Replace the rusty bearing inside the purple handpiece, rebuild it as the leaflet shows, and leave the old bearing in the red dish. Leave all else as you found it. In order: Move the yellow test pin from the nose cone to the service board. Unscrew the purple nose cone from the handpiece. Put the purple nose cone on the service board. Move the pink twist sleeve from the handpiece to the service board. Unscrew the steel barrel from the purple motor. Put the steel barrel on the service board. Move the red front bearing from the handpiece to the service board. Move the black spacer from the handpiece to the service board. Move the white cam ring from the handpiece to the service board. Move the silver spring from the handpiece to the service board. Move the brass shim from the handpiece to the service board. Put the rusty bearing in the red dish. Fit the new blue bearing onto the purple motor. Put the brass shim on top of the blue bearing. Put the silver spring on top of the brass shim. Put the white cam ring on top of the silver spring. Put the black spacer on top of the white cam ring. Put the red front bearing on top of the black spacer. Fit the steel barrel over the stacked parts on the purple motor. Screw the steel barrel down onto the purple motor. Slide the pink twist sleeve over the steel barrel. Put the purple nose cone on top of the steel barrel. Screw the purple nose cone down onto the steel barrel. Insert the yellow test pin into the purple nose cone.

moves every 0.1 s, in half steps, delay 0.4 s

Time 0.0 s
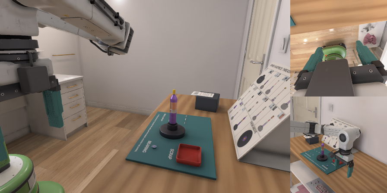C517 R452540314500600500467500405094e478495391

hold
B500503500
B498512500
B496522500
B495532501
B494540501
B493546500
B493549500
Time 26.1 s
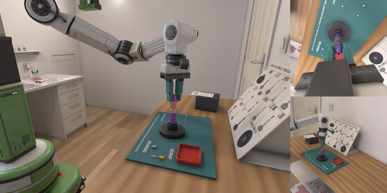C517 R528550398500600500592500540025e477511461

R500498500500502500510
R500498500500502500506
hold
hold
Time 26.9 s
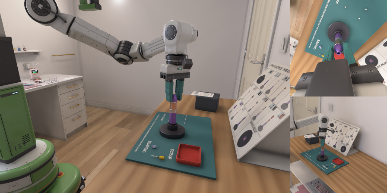C517 R528550398500600500591500542031e477510461

R500500500500594500500e507476514
R499500502501616498500
R499498502500620500500
R498498499500620500500e510474511
R500498500500620500500
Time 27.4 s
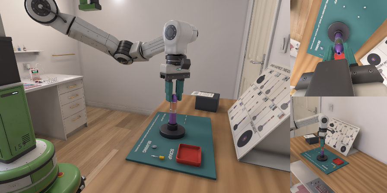C517 R527550397500600500598500519031e478508462

R500500500500622500500
R500500500500622500500e509474508
R500498500500620500500
R500498500500620500500
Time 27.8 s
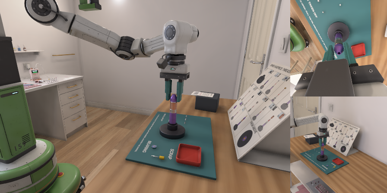C517 R527550398501600500578499437031e480502465

R500500500500622500500e506478506
R500500500500622500500
R500498500500620500500
R498500499501620498500e507478504
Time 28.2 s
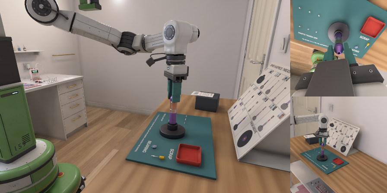C517 R527550398500600500500500400031e481498466

R498498499501620498500
R499498502500622500500
R500498500500622500500e504480505
R502500501500620500500
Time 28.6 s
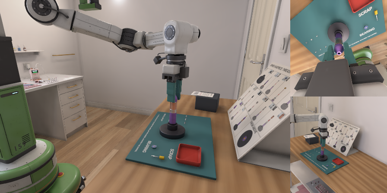C517 R527550398500600500423500436031e483493467

R500500500500620500500
R500500500500622500500e503484502
R497498501501622498500
R500498500501620498500
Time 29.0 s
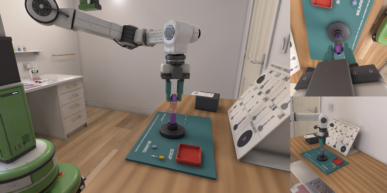C517 R527550398500600500402500519031e484489468

R500498500500620500500e503488499
R500500500500622500500
R500500500500622500500e502484504
R500500500500612500500
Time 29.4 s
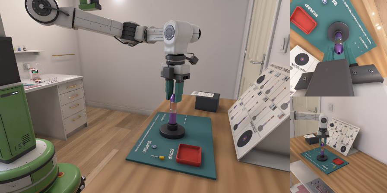C517 R527550398501600500453500588031e484486468

R500498500500572500500
hold
hold
hold
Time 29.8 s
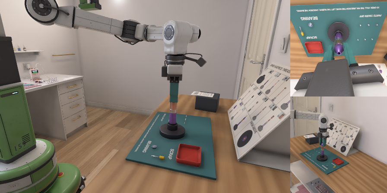C517 R528550398501600500538500593031e485484468

R500498500500500500470
hold
hold
hold
hold
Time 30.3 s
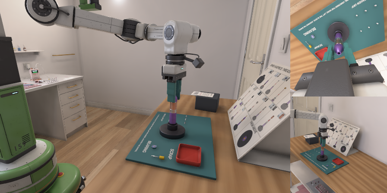C517 R528550398500600500557500582031e485484468

hold
R497500501500474500500
R497500501500426500500
R500500500500392500500e498508499
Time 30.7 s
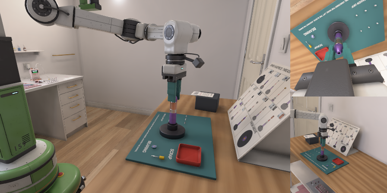C517 R528550398500600500557500582025e485484468

R500500500499380502500
R498500499500378500500e498508499
R498500499500380500500
R498500499500380500500
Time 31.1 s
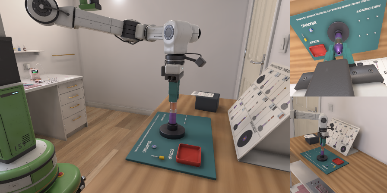C517 R528550398501600500504500600025e485485468

R500500500499378502500e496514500
R500500500499378502500
R498500499500380500500
R498500499500380500500e497516498
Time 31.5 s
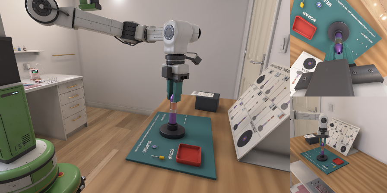C517 R528550398501600500433500574025e484488468

R498500499500378500500
R500500500498378499500e496516500
R500500500498380499500
R500500500499380502500
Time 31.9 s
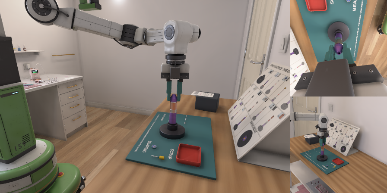C517 R527550398500600500400500496025e483491467

R500500500500378500500e495518497
R500500500500378500500
R500500500498380499500
R500500500500380500500e493520496
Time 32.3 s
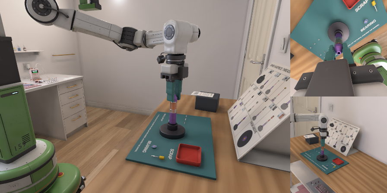C517 R527550398500600500440500420025e482495467

R500500500500378500500
R500500500500378500500
R500500500498378499500e492524495
R500500500500380500500
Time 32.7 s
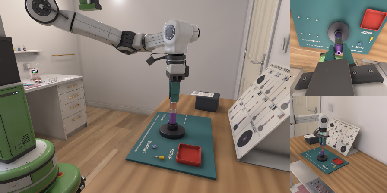C517 R527550398500600500524500403025e481499466

R500500500500380500500
R500500500500378500500e489526491
R499498502500378500500
R499500502500406500500
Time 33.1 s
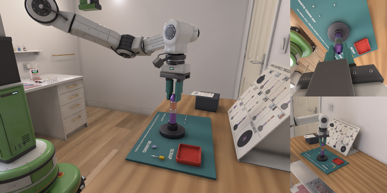C517 R527550397500600500590500457025e479504464

R499500502501452498500
hold
hold
hold
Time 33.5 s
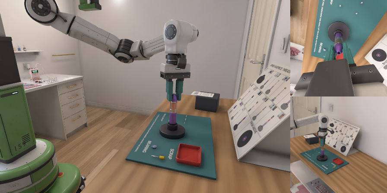C517 R528550398500600499593500537025e477509461

R499500502500502500510
R499500502500502500506
hold
hold
hold
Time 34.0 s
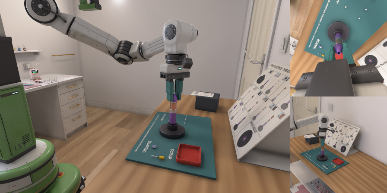C517 R527550398500600499591500542025e477510461

hold
hold
hold
hold
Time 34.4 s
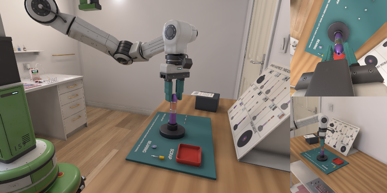C517 R527550398500600500591500542035e477510461

hold
R500498500500526500500
R500498500500572500500e508478510
R500500500500604500500
R500500500500616500500
